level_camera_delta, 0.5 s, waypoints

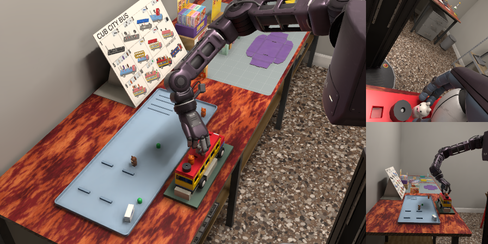R 49 860 873, 1 100 1, 51 0 -86, 26, tips 12 19 105, 20 57 105, 5 58 105, -8 36 49, -19 35 44. Base. Camera 987, 0 66 75, 100 0 0

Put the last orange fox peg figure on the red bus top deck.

R519460551500535500506t500498500i500504500m500503500r500498505l501498504 B500500500
